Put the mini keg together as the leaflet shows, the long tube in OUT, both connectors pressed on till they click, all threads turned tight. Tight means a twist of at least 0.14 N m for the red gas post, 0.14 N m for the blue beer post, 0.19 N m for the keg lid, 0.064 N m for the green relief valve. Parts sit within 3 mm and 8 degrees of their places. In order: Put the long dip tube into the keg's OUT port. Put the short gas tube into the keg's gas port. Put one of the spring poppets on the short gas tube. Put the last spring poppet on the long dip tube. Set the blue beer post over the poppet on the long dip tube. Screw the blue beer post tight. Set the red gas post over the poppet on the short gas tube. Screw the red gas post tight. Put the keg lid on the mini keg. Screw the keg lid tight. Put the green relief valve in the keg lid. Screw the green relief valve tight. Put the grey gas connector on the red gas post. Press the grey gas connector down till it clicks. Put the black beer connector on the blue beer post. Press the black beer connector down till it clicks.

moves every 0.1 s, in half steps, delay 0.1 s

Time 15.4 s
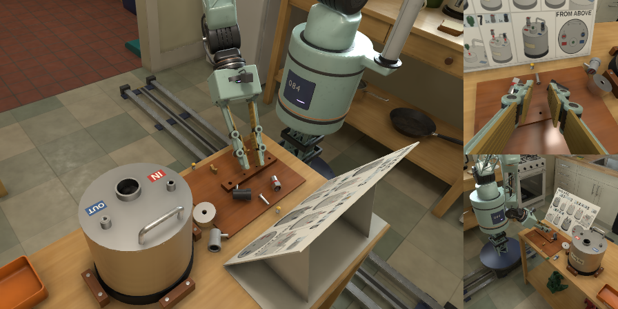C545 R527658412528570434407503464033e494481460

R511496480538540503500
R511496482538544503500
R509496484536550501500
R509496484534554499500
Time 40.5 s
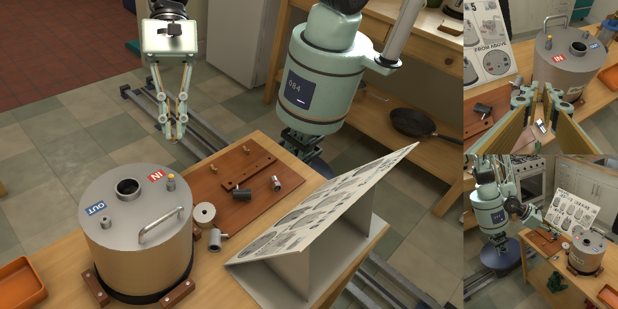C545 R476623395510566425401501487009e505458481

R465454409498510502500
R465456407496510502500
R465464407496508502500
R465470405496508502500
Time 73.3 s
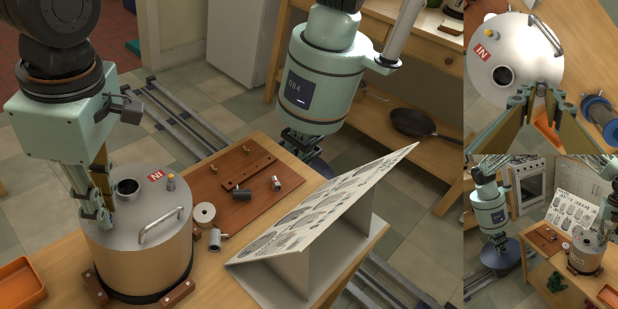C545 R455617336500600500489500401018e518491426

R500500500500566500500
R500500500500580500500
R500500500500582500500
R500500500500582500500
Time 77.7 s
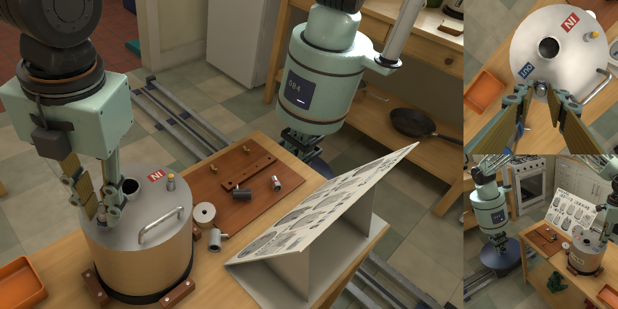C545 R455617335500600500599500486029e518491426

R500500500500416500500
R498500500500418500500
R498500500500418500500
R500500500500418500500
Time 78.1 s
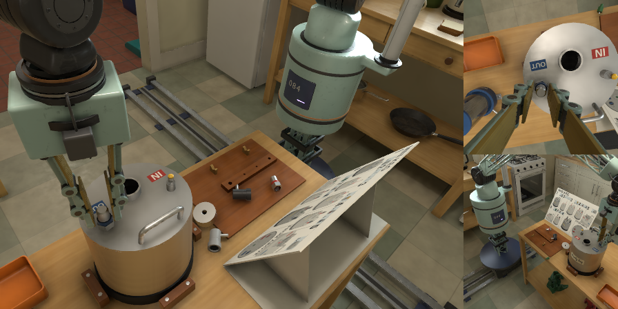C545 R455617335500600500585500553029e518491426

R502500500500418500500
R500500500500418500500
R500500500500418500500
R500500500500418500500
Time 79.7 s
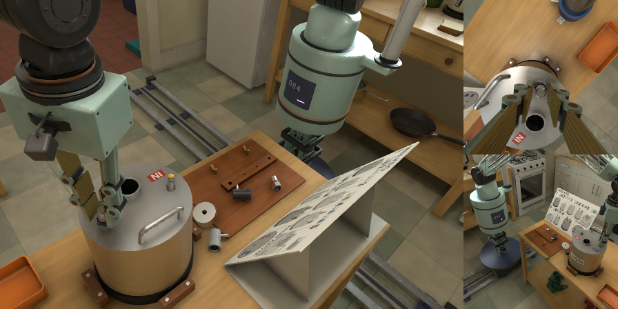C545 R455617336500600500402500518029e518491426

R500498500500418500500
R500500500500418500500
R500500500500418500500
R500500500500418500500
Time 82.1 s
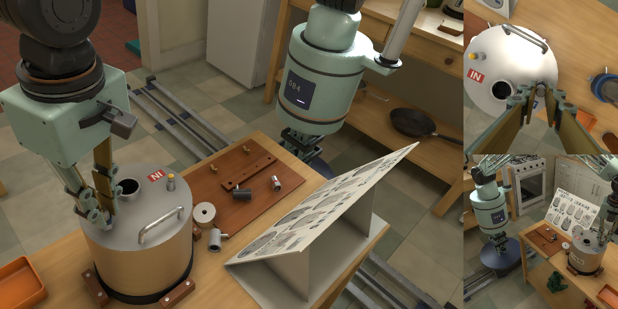C545 R455617336500600500441500419018e518491426

R500500500500582500500
R500500500500582500500
R500500498500582500500
R500500498500582500500
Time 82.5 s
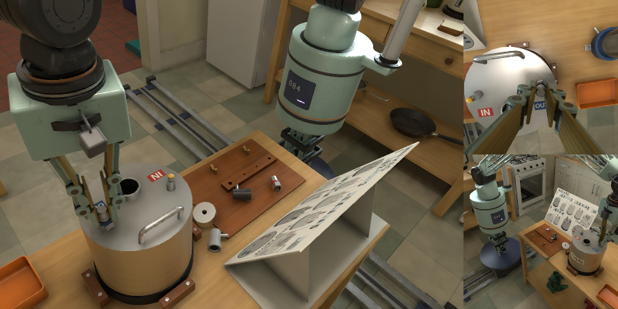C545 R455617336500600500405500469018e518491426

R500500500500582500500
R500500500500584500500
R498500500500582500500
R500500498500582500500
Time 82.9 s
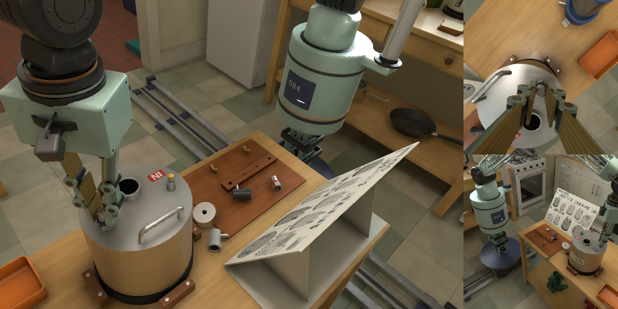C545 R455617336500600500405500530018e518491426

R500500498500582500500
R500500498500582500500
R498500500500582500500
R498500500500582500500
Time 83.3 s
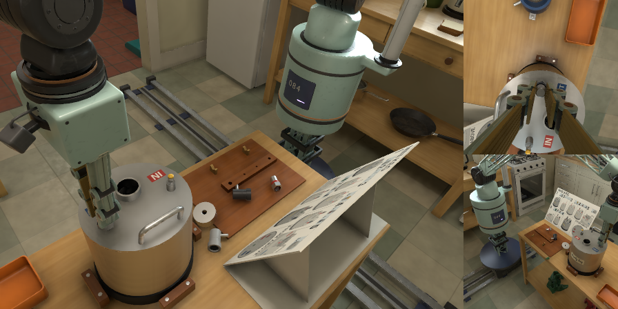C545 R455617336500600500440500580018e518491426

R498500500500582500500
R498500500500582500500
R498500500500582500500
R498500500500584500500
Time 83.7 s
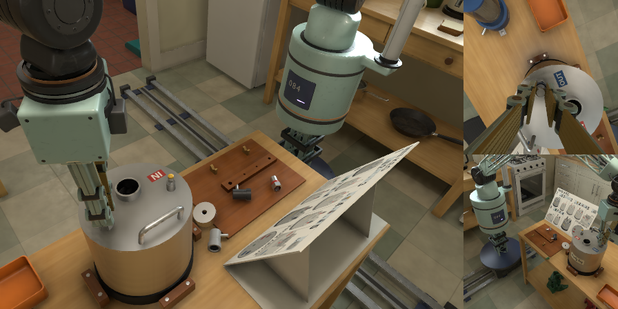C545 R455617336500600500489500599018e518491426

R498500500500584500500
R498500500500582500500
R498500500500582500500
R498500500500582500500
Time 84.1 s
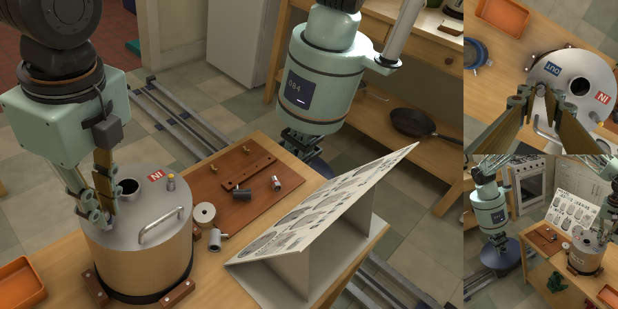C545 R455617336500600500556500583018e518491426

R498500500500582500500
R498500500500582500500
R498500500500582500500
R498500500500582500500
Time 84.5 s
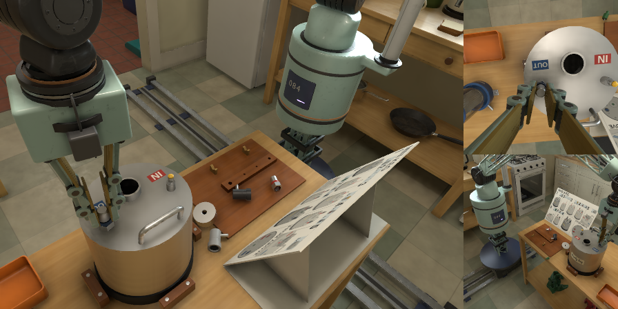C545 R455618336500600500594500535018e518491426

R500500500500582500500
R500500500500582500500
R500500500500582500500
R498500500500566500500
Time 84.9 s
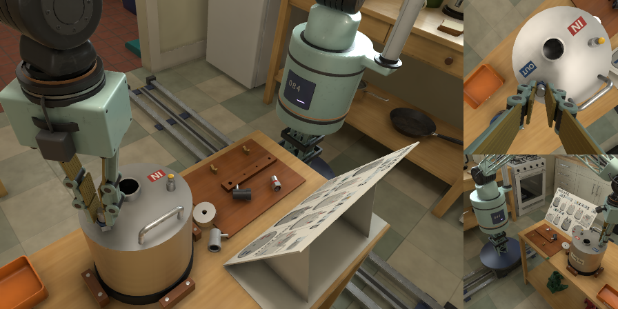C545 R455618336500600500598500482018e518491426

R498500500500534500500
hold
R500500500
R500500500500500500500
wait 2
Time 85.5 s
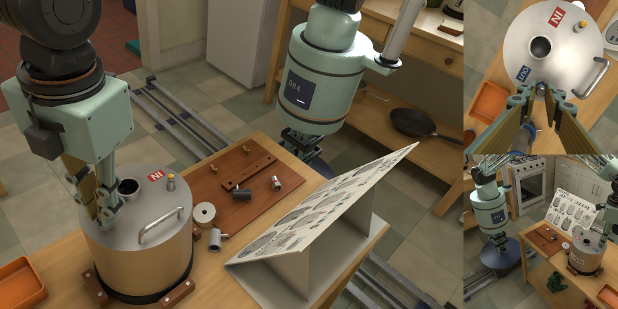C545 R455618336500600500591500459018e518491426

R500500500500500500511
hold
hold
hold
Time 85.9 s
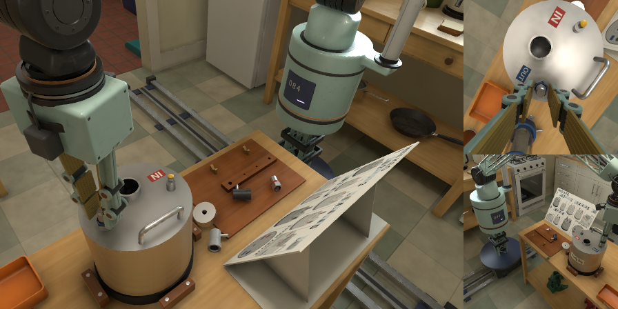C545 R455618336500600500591500459029e518491426

R500500500500484500500
R500500500500452500500
R500500500500426500500
R500500500500418500500
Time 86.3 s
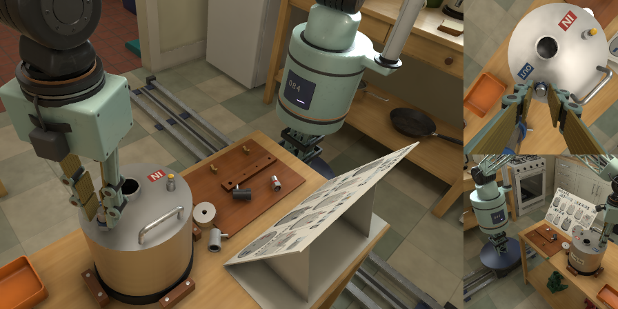C545 R455618336500600500599500490029e518491426

R500500500500418500500
R500500500500418500500
R500500500500416500500
R500500500500416500500
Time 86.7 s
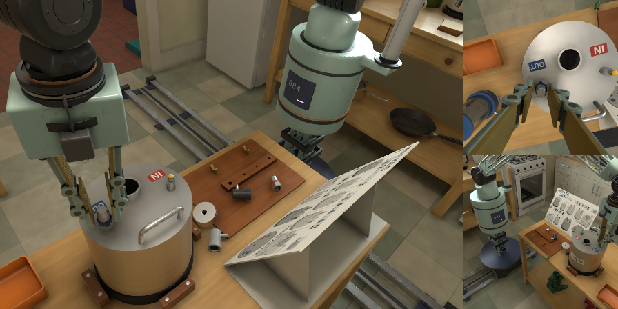C545 R455618336500600500587500550029e518491426

R500500500500418500500
R500500500500418500500
R500500500500418500500
R500498500500418500500
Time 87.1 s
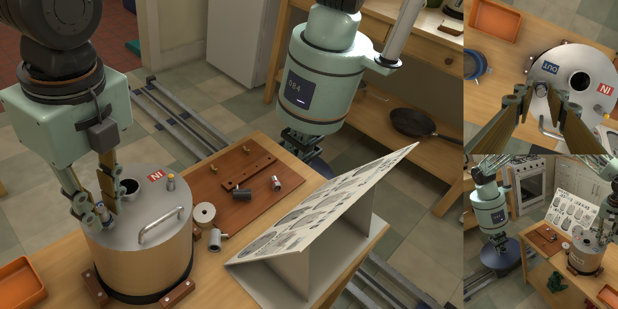C545 R455618336500600500542500591029e518491426

R500498500500418500500
R500500500500418500500
R500502500500418500500
R500500500500418500500
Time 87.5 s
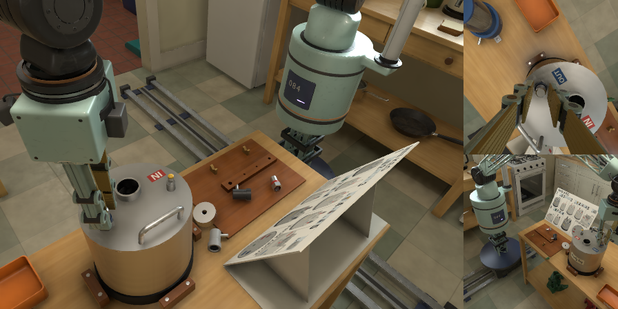C545 R455617336500600500489500599029e518491426

R500500500500420500500
R500500500500418500500
R500500500500418500500
R500500500500418500500
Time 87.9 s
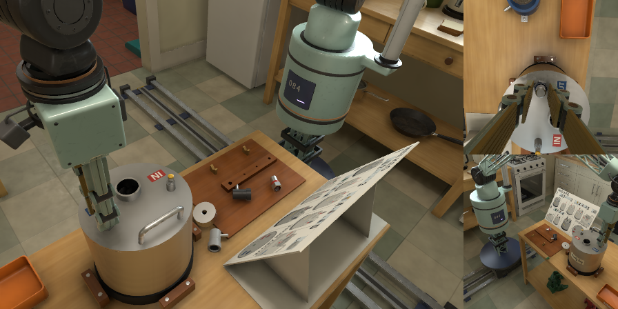C545 R455618336500600500428500569029e518491426

R500500500500418500500
R500500500500418500500
R500500500500418500500
R500500500500418500500
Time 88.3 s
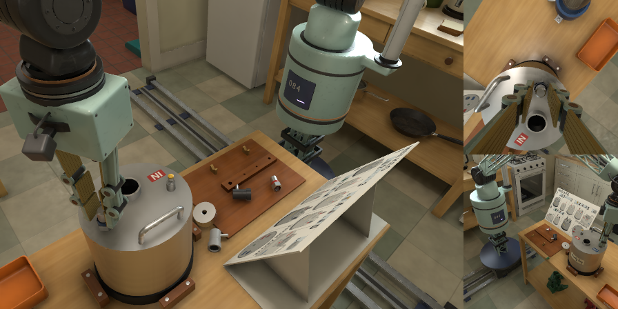C545 R455617336500600500401500514029e518491426

R500500500500418500500
R500500500500418500500
R500500500500418502500
R500500500500418500500
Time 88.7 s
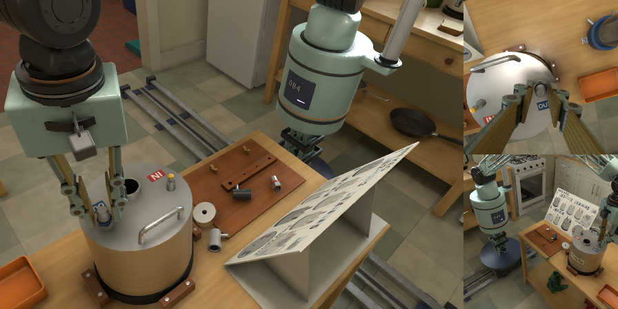C545 R455618336500600500408500461029e518491426

R500498500500418500500
R498500500500418500500
R500500500500418500500
R500500500500418500500
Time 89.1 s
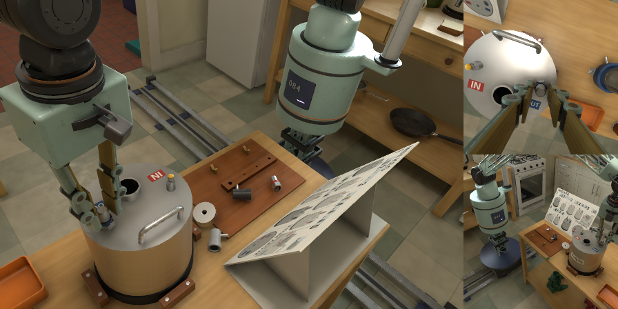C545 R455617336500600500454500411029e518491426

R500500500500424500500
R500500500500452500500
hold
R500500500500498500500
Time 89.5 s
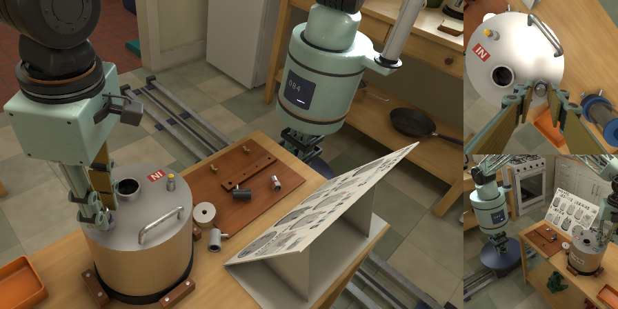C545 R455617336500600500490500401029e518491426

hold
hold
R500500500500500500471
hold
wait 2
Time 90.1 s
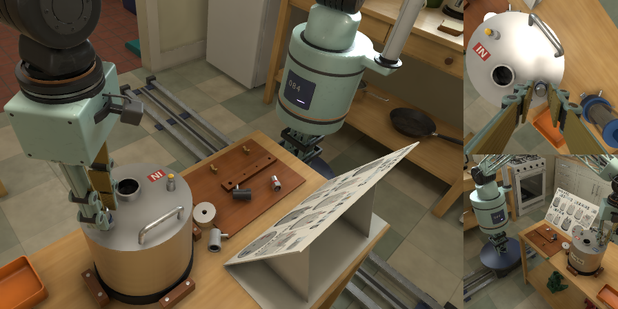C545 R455617336500600500490500401019e518491426

hold
hold
R500500500500506500500
R500500500500536500500
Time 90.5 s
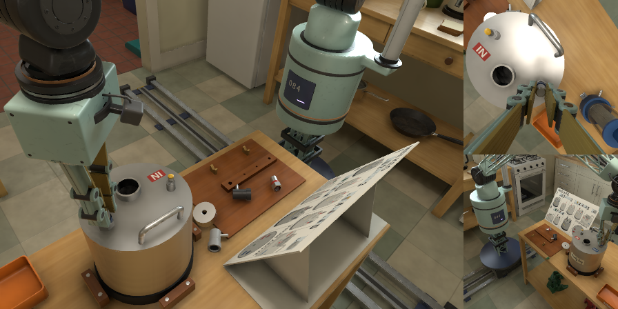C545 R455617336500600500488500401018e518491426

R500500500500566500500
R500500500500580500500
R500500500500582500500
R500500498500582500500
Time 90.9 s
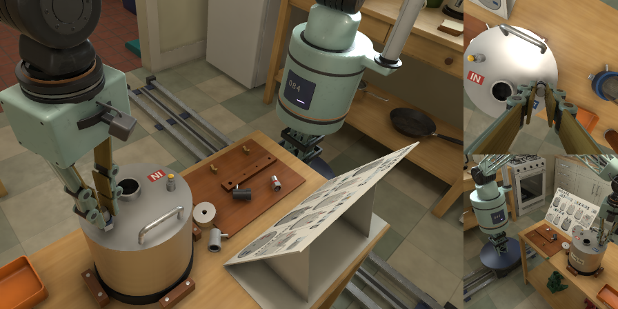C545 R455617336500600500438500421018e518491426

R500500498500582500500
R500500498500582500500
R500500498500582500500
R500500498500582500500
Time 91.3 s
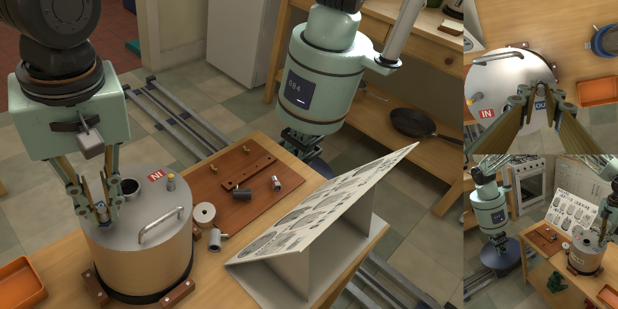C545 R455617336500600500404500472018e518491426

R500500498500582500500
R500500498500582500500
R500500498500582500500
R498500498500582500500
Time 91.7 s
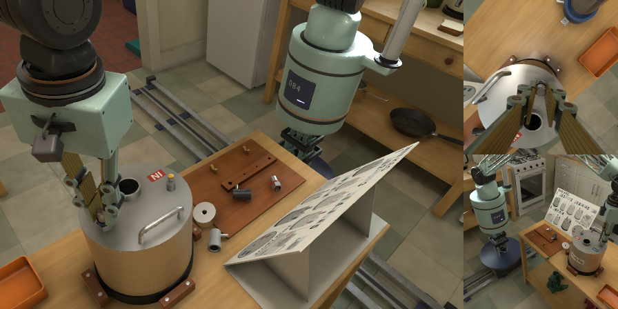C545 R455618336500600500403500525018e518491426

R498500498500582500500
R498500498500582500500
R498500498500582502500
R498500498500582502500
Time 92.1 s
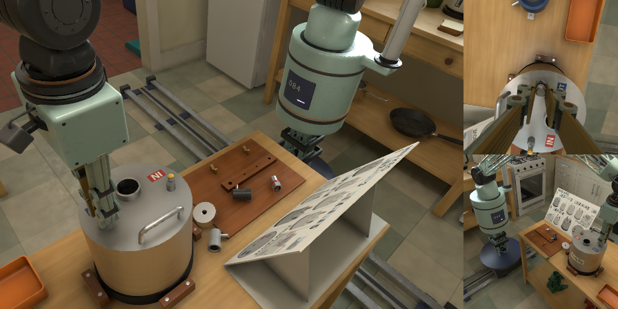C545 R455618336500600501442500581018e518491426

R498500498500582502500
R498500500498582500500
R498500500500582500500
R498500500500582502500
